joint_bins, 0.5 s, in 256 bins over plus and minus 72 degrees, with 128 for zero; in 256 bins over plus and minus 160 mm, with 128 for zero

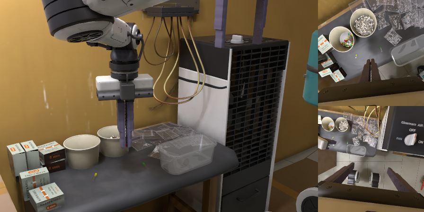R joints 94 21 -83 102 -85 98 -99, 412 -42 330, 0 0 -100, 0 -100 0, 128. L joints 66 44 -86 87 -107 77 26, 487 255 94, 0 1 -100, -32 -95 -1, 4. Torso joints 98. Camera -177 616 441, 78 -54 -32, -57 -82 1

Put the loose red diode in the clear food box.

130 134 130 133 131 130 128 255 126 107 125 135 120 133 174 0 128
